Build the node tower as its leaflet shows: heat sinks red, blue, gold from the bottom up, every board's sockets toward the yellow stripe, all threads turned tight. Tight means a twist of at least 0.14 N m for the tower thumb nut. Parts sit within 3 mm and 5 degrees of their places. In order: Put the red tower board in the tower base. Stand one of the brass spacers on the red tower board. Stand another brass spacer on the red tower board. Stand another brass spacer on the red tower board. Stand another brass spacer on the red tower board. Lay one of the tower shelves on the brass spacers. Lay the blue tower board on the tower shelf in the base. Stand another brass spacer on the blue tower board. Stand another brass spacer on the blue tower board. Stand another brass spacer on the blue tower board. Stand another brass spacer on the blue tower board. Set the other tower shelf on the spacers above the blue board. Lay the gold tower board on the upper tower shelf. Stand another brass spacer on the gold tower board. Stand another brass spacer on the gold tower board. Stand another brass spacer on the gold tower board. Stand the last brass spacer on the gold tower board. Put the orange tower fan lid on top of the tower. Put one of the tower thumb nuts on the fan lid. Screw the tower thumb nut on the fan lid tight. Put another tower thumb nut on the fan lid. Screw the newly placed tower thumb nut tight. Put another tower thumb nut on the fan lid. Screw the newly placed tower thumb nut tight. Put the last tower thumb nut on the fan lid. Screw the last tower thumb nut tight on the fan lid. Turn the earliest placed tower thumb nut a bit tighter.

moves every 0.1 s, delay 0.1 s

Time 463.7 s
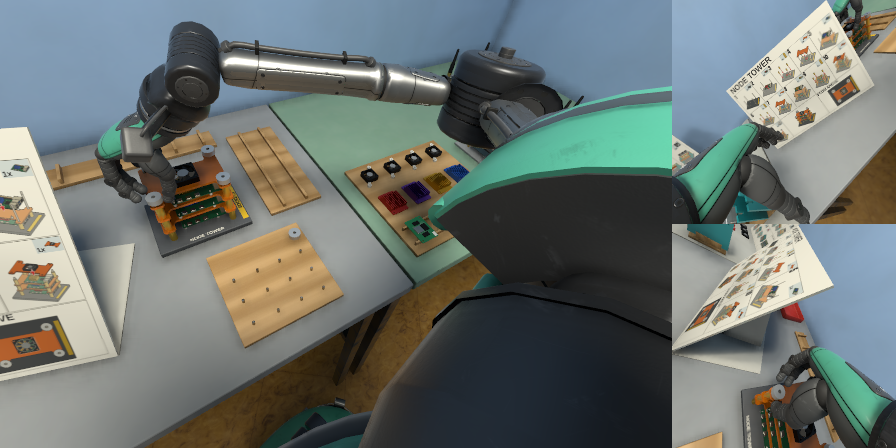C551 R441588330499600500400499501028t514525625i523568625m506568625r490542560l478540555e549545339 L376566221500600500530500405096t515512623i521394624m504394625r487393622l472396602e428510128 E454546

R500501501499451500500l501499503
R500502500499450500500r500500502l500500502
R499503500499453501500r500500502
R499502500499459500500l500500501
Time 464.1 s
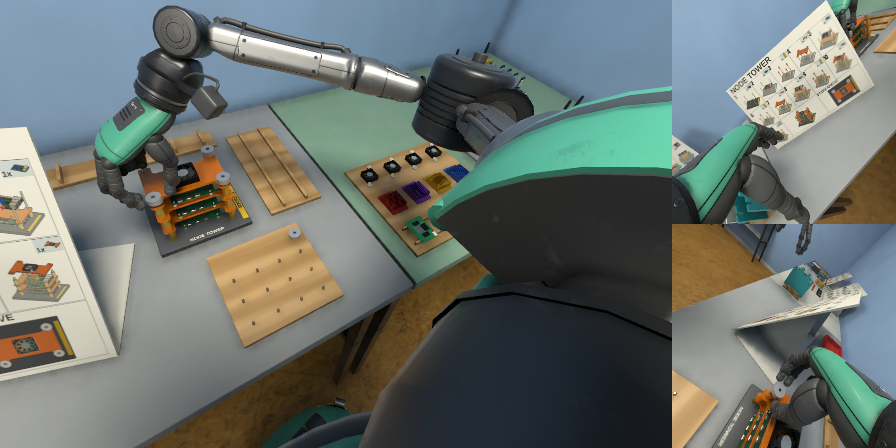C551 R441589330499600499418499442028t515525625i523568625m506568625r490540564l479539558e542547339 L376566221500600500530500404096t515512623i521394624m504394625r487393622l472396602e428510128 E454546

R500501500500473500500l500500501
R500500499500488500500r500501501
hold
hold
